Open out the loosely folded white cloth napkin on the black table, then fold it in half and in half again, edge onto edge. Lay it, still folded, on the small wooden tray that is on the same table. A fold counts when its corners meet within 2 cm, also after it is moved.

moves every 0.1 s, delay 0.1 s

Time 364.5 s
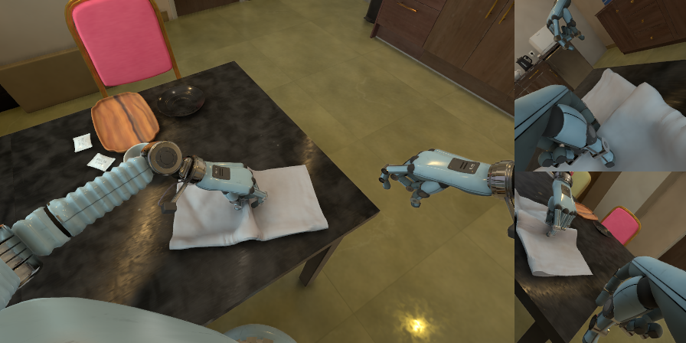C554 R578626326500600500426500567023t517556628i516622628m506569581r491563571l479561562e619567231 L492650331500600500400500492003t517430627i516390627m507430581r491437572l479439563e407594276 E514554

Li501505500
Li501505501
hold
Lt499502502i500504501
Lt499500501i500503500
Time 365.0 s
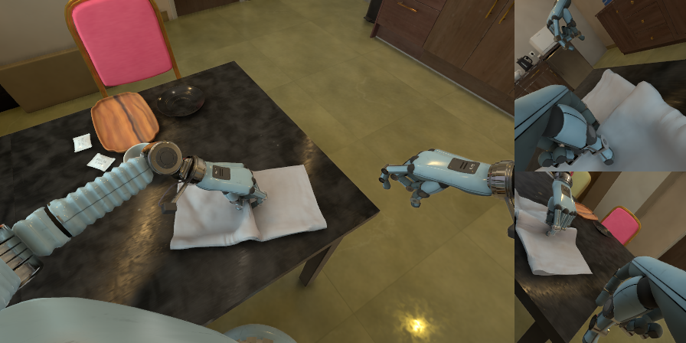C554 R578626326500600500426500567023t517556628i516622628m506569581r491563571l479561562e619567231 L492650331501600500400501492000t517427627i517394627m507431582r491437572l479439563e407594276 E514554

Lt499493499i502511498m500501496r500500497l501500497
Lt500481491i504524493m501501496r500501496
Lt500481491i504524493m501501496l501500496
Lt500482492i503520494m501501496r499500496l501500496
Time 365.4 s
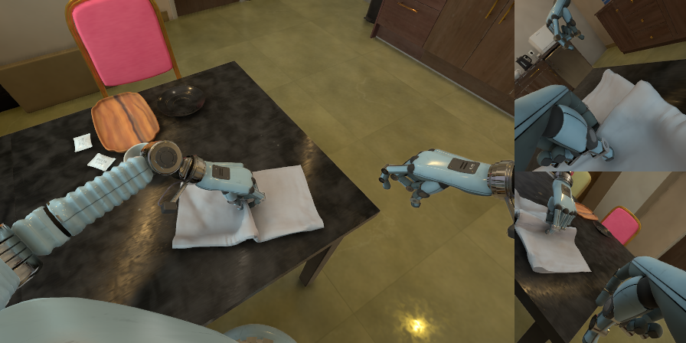C554 R578626326500600500426500567023t517556628i516622628m506569581r491563571l479561562e619567231 L491650331500600500400500492000t518421626i519405625m507432581r491437569l479439561e407594276 E514554

Lm501501496r499500496
Lr500500496l501500497
Lm501501496r500500496l500500497
L500501499r500500496l500500497
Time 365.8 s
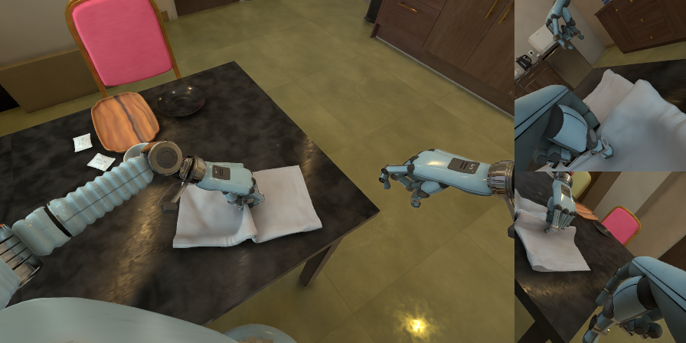C554 R578626326500600500426500567023t517556628i516622628m506569581r491563571l479561562e619567231 L491650331500600500400500492000t519421626i519406626m507433581r491438565l479439556e407594276 E514554

L500492499t499481492r499500496l500500497
L500480499500500501500r499499497l500499497
L500467500500500502500
L501459499499499503500i503520493m500501496r500498499l500499498
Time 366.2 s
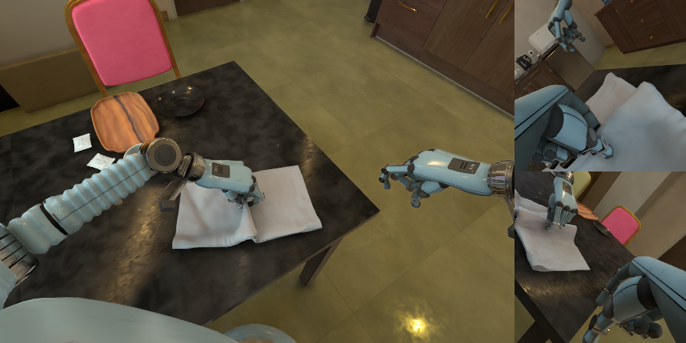C554 R578626326500600500426500567023t517556628i516622628m506569581r491563571l479561562e619567231 L491646331499600500400499492000t518421626i519405626m507432580r490438560l478439553e405593276 E514554

L501456499499497503500r500498499
L501456499499496503500
L502455498499493503500i504520493m501501496r499498499e494486510
L502453498499489504500e495486510
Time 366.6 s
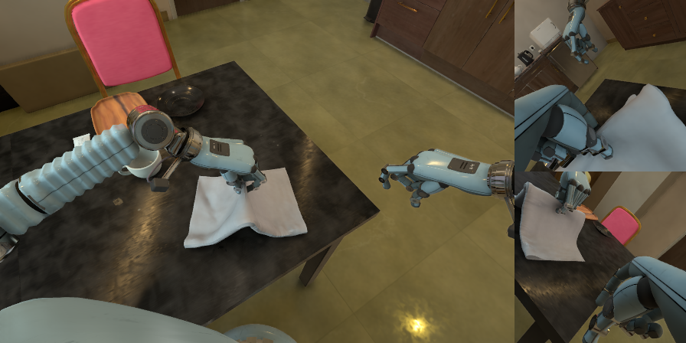C554 R578626326500600500426500567023t517556628i516622628m506569581r491563571l479561562e619567231 L491627331494600499401494488000t518421626i518405626m507431580r491436558l478438551e401585281 E514554

L502455498499486504500
L502460497499485504500
L502470498498484503500
L501481499498483502500
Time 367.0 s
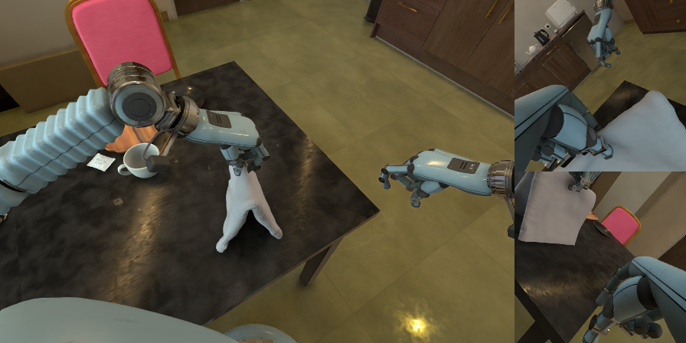C554 R578626326500600500426500567023t517556628i516622628m506569581r491563571l479561562e619567231 L492608329488599497406488469000t518421626i518405626m507431580r490435557l478438551e399578286 E514554

L501491499499483502500
L501497499499483502500
L501500499498483502500
L501500499498483502500
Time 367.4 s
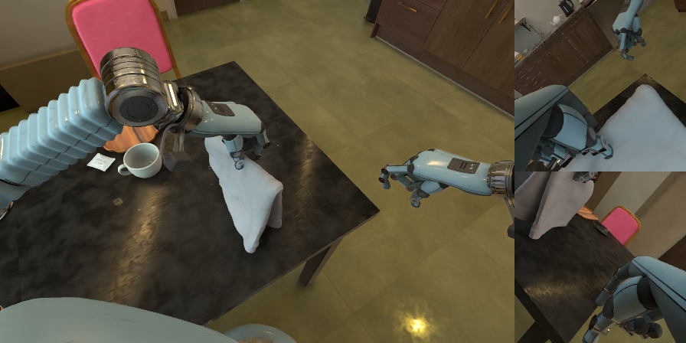C554 R578626326500600500426500567023t517556628i516622628m506569581r491563571l479561562e619567231 L492602329487599491418484445000t518420626i518405626m507431580r490435557l478438551e401578289 E514554

L501500499499482502500
L500500499499482501500
L500500500499483501500
L500500500498483502500
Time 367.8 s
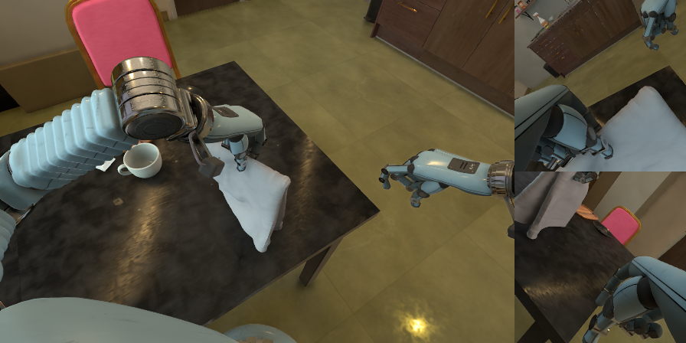C554 R578626326500600500426500567023t517556628i516622628m506569581r491563571l479561562e619567231 L493602328488598485436481425000t518420626i518405626m507431580r490435557l478438551e406581292 E514554

L501500499498483502500
L501500499498483501500
L500500499498482501500e517502512
L500501499498483501500e515495515
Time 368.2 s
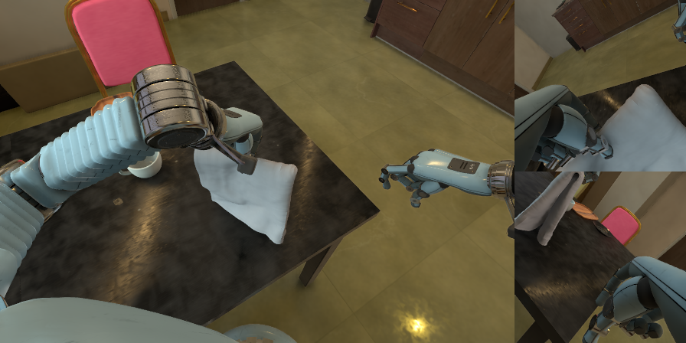C554 R578626326500600500426500567023t517556628i516622628m506569581r491563571l479561562e619567231 L493603328492597479462477410000t518420626i518405626m507431580r490435557l478438551e416584297 E514554

L500501499498484501500e513491516
L500500499498485501500e512491515
L500499500498488501500e510493512
L499500500499492501500
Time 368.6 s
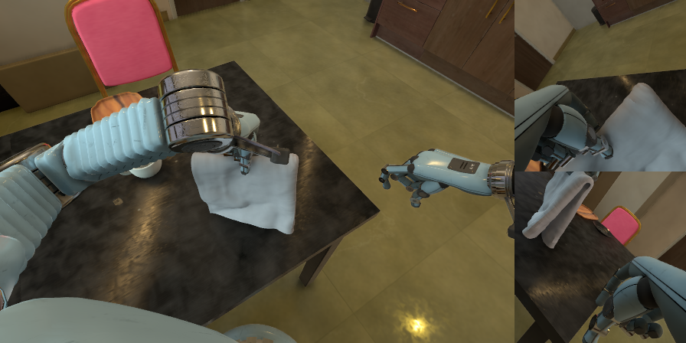C554 R578626326500600500426500567023t517556628i516622628m506569581r491563571l479561562e619567231 L493603327496597475485475404000t518420626i518405626m507431580r490435557l478438551e421581304 E514554

L499500500500496500500
L500500500500499500500
hold
hold
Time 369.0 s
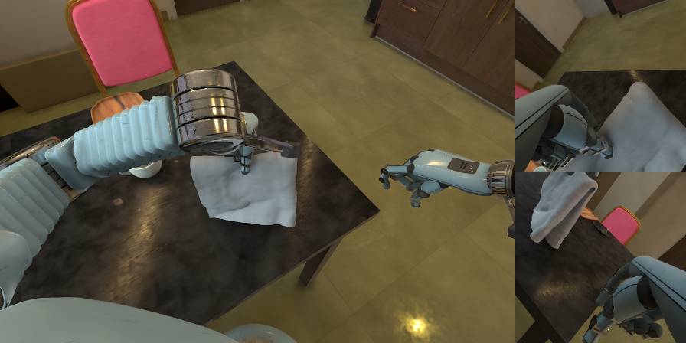C554 R578626326500600500426500567023t517556628i516622628m506569581r491563571l479561562e619567231 L493603327497597474490474404000t518420626i518405626m507431580r490435557l478438551e422581304 E514554

hold
hold
hold
hold
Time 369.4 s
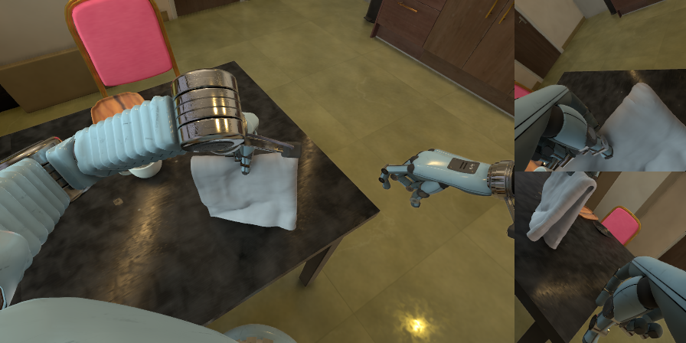C554 R578626326500600500426500567023t517556628i516622628m506569581r491563571l479561562e619567231 L493603327497597474490474404000t518420626i518405626m507431580r490435557l478438551e422581304 E514554

hold
L500501501e498496501
L501507508e493491503
L501514517e490489503
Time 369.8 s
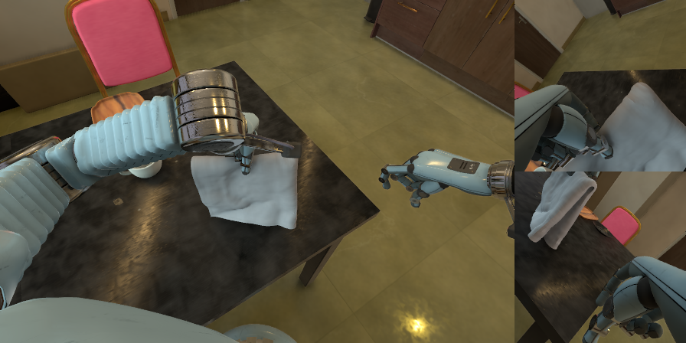C554 R578626326500600500426500567023t517556628i516622628m506569581r491563571l479561562e619567231 L493603328497597474490474404000t518420626i518405626m507431580r490435557l478438551e422580304 E514554

L502517525e493494500
L503518531e497498499
L504518536
L504517540
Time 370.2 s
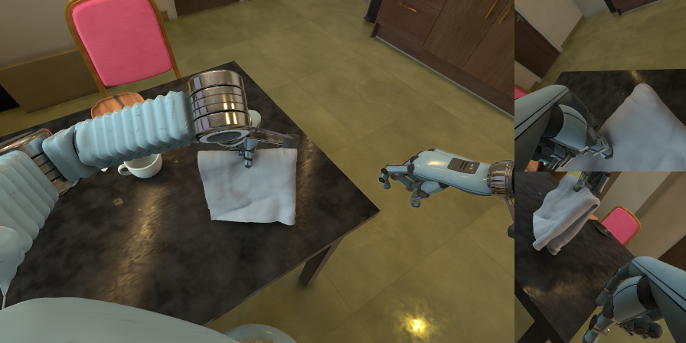C554 R578626326500600500426500567023t517556628i516622628m506569581r491563571l479561562e619567231 L494610338497596474490473404000t518420626i518405626m507431580r490435557l478438551e419577305 E514554

L504518540502500499500
L504520539505500499500
L503524536507500499500e508512496
L503527533507500499500
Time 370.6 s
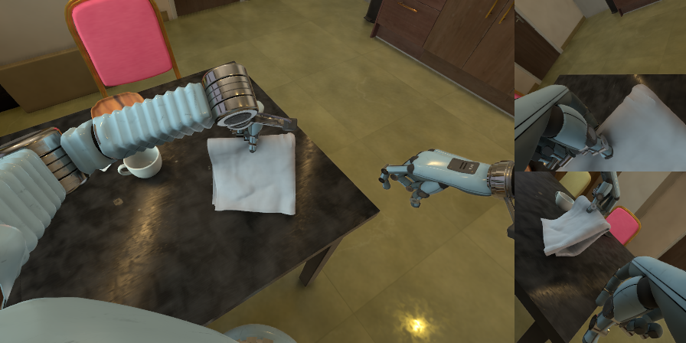C554 R578626326500600500426500567023t517556628i516622628m506569581r491563571l479561562e619567231 L496620358497597477490477403000t518420626i518405626m507431580r490435557l478438551e423579306 E514554

L503529531508500499500
L503529528508500498500
L502527525508500499500
L502526522507500499500
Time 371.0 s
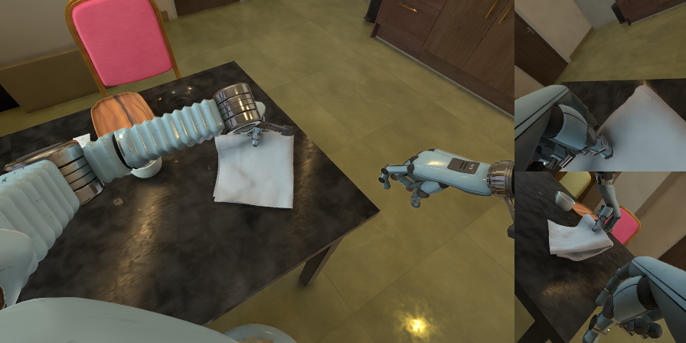C554 R578626326500600500426500567023t517556628i516622628m506569581r491563571l479561562e619567231 L498633372498599487490486401000t518420626i518405626m507431580r490435557l478438551e427584304 E514554

L503526520507500499500
L502525518507500499500
L502522515506500499500
L501517512505499499500
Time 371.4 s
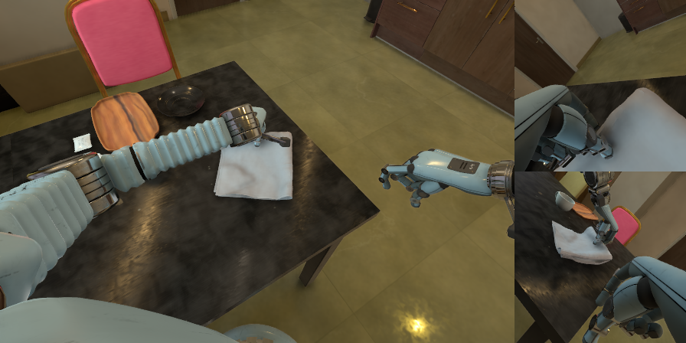C554 R578626326500600500426500567023t517556628i516622628m506569581r491563571l479561562e619567231 L498642380499600495489495401000t518420626i518405626m507431580r490435557l478438551e431587303 E514554

L501510506
L500503501502500500500
L500500500
hold
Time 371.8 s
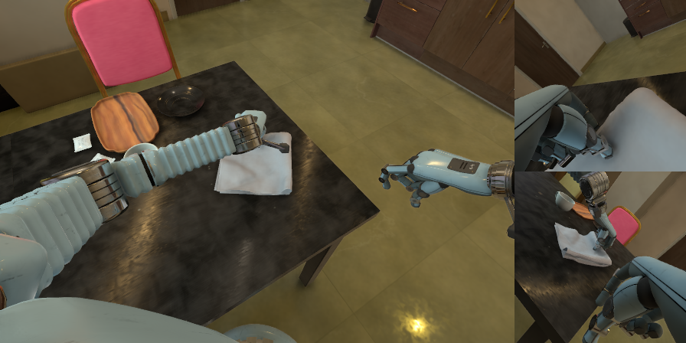C554 R578626326500600500426500567023t517556628i516622628m506569581r491563571l479561562e619567231 L499647384500600500490500401000t518420626i518405626m507431580r490435557l478438551e433590302 E514554

hold
hold
hold
R499500500e504489503
Re507477507
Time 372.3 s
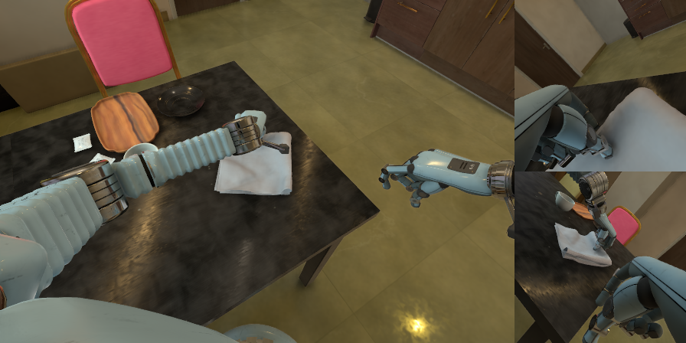C554 R578626326500600500426500567023t517556628i516622628m506569581r491563571l479561562e619567231 L499647384500600500490500401000t518420626i518405626m507431580r490435557l478438551e434590302 E514554

Re507474509
R500499500e506474509
Re505475508
Re503478510
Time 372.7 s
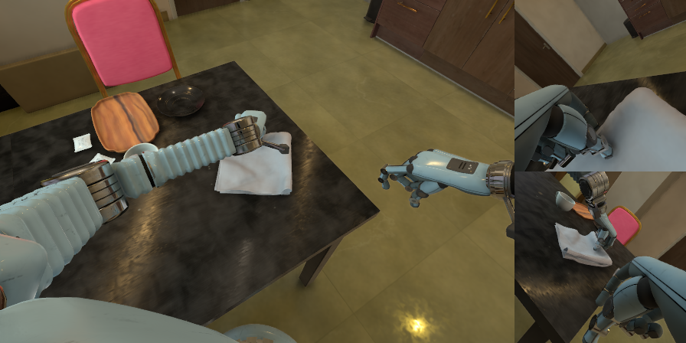C554 R578626326500600500426500567023t517556628i516622628m506569581r491563571l479561562e622553236 L499647384500600500490500401000t518420626i518405626m507431580r490435557l478438551e434590302 E514554

Re502480510
Re501480510 Le499497502
Re500483511
Re500482508
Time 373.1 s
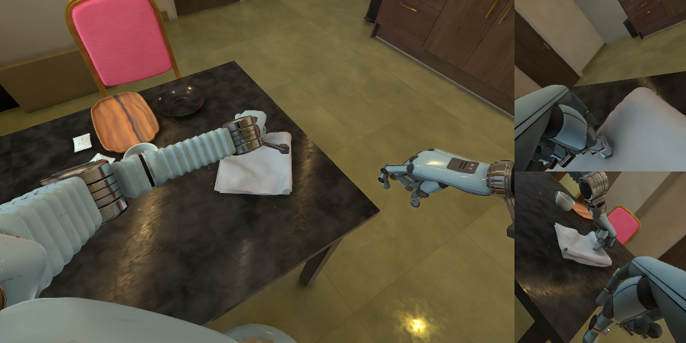C554 R578626326500600500426500567023t517556628i516622628m506569581r491563571l479561562e623547239 L499647384500600500490500401000t518420626i518405626m507431580r490435557l478438551e433589302 E514554

Re499484510
R495500498501501499500
R487502496504503499500
R476504494507506498500
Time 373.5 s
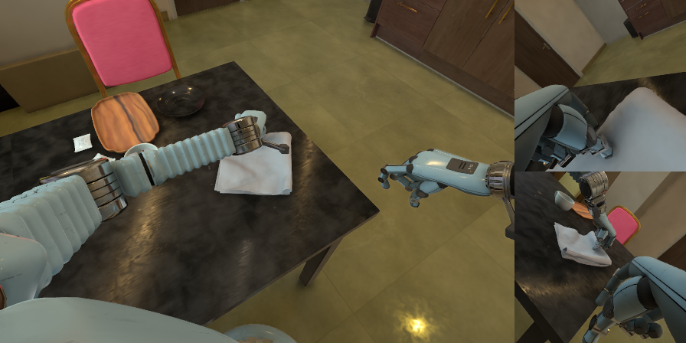C554 R577626325501600501426500568023t517556628i516622628m506569581r491563571l479561562e623541242 L499647384500600500490500401000t518420626i518405626m507431580r490435557l478438551e433589302 E514554

R465505492509509497500
R457503491511511498500e494484524
R455503490513512497500e491494531
R458507488512513495500
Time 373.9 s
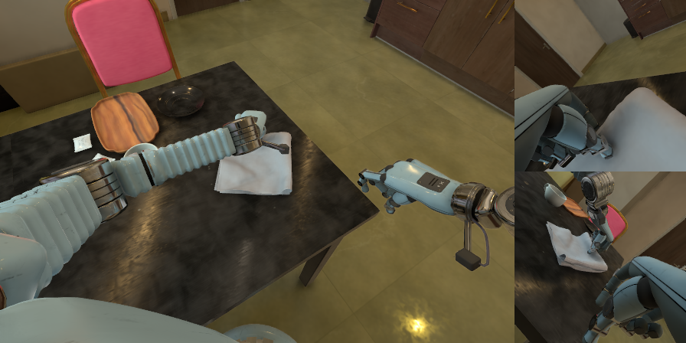C554 R560628322505599516437491577023t517556628i516622628m506569581r491563571l479561562e621536250 L499647384500600500490500401000t518420626i518405626m507431580r490435557l478438551e433589302 E514554

R458508489511513494500
R457509491511513494500
R457508493511514494500e472560532
R457508495511514493500
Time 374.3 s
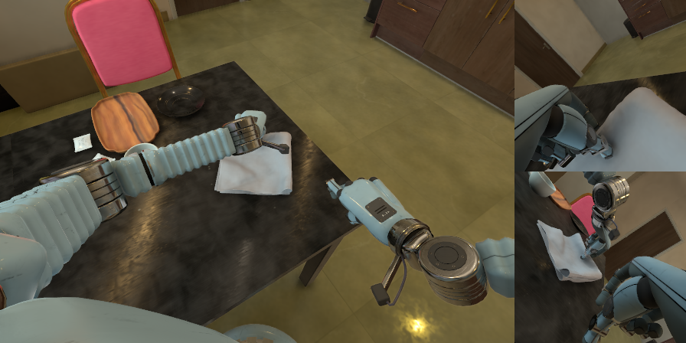C554 R544631319516594529451483585023t517556628i516622628m506569581r491563571l479561562e615547262 L499647384500600500490500401000t518420626i518405626m507431580r490435557l478438551e433589302 E514554

R457509497510514493500
R457509500510515493500e443569515
R457510500511515492500e439570500
R458510500510515492500e437566487
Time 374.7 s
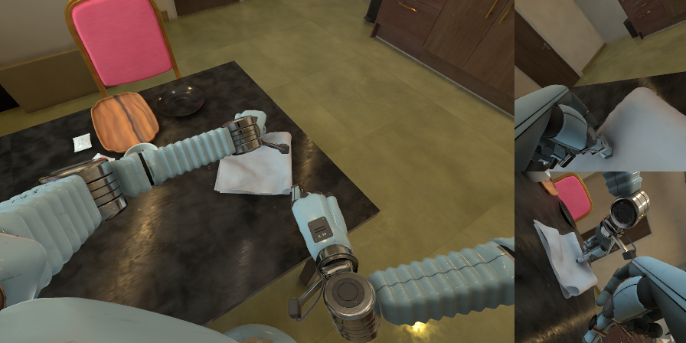C554 R526634317533587537467474591023t517556628i516622628m506569581r491563571l479561562e594577273 L499647384500600500490500401000t518420626i518405626m507431580r490435557l478438551e433589302 E514554

R460509500509514493500e437556480
R467507500507512494500e445541479
R477505500505509495500e459527480
R487503500503505497500e476515486
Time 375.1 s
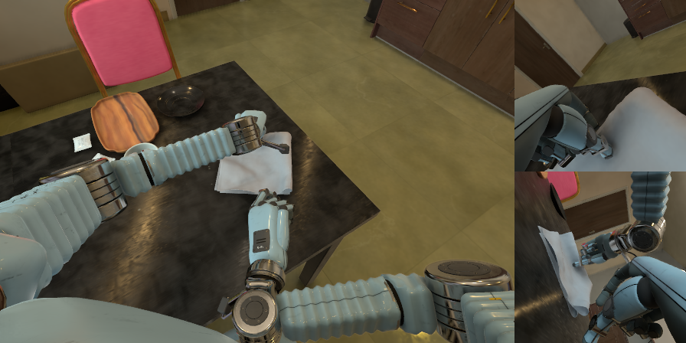C554 R509638317550577539483465592023t517556628i516622628m506569581r491563571l479561562e568601266 L499647384500600500490500401000t518420626i518405626m507431580r490435557l478438551e434589302 E514554

R495502500502502499500
hold
hold
hold
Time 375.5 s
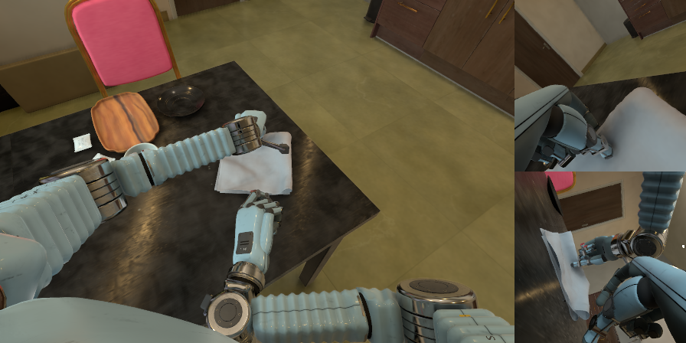C554 R506639317554575538487463592023t517556628i516622628m506569581r491563571l479561562e561605262 L499647384500600500490500401000t518420626i518405626m507431580r490435557l478438551e433589302 E514554

R511497500498499502500e516500493
R524493500496498504500e532500484
R538490498494498507500e546497474
R547487498493498509500e556488476
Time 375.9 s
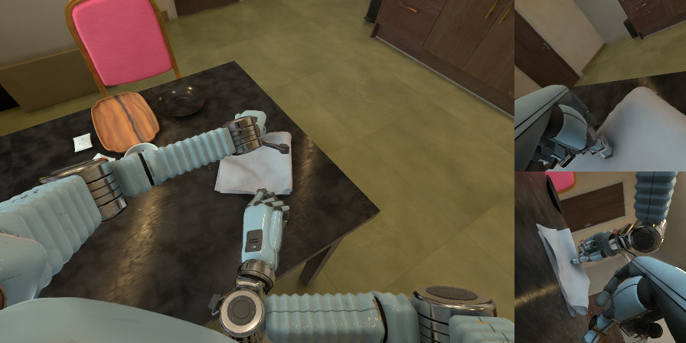C554 R511637317551578536487465593023t517556628i516622628m506569581r491563571l479561562e568605259 L499647384500600500490500401000t518420626i518405626m507431580r490435557l478438551e434589302 E514554

R551485498493497509500
R552485498493497509500
R552485499493498509500
R549485500493499509500
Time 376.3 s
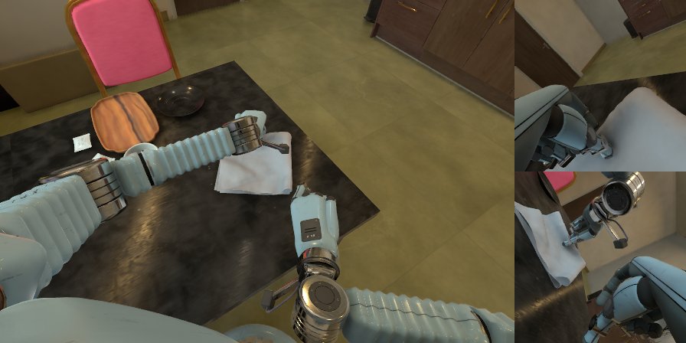C554 R532632316538588529487475596023t517556628i516622628m506569581r491563571l479561562e594595249 L499647384500600500490500401000t518420626i518405626m507431580r490435557l478438551e433589302 E514554

R536489501495500507500
R522494502497500504500
R515496503498500502500
R514496503498500502500e511481498
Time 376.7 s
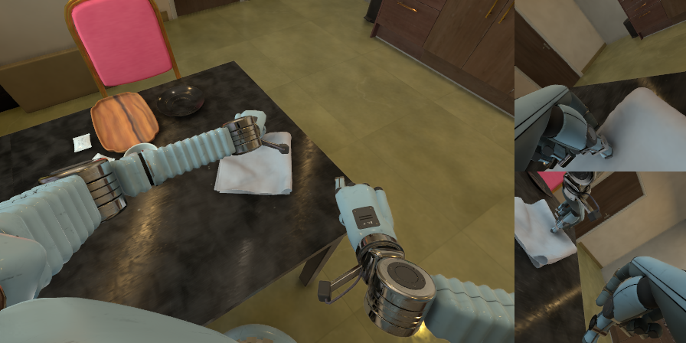C554 R549627316528594521488481597023t517556628i516622628m506569581r491563571l479561562e612577242 L499647384500600500490500401000t518420626i518405626m507431580r490435557l478438551e433589302 E514554

R514496502498500502500e512477501
R510496502498498503500e511463517
R511496502498499503500e510442538
R513497503498500503500e502431549
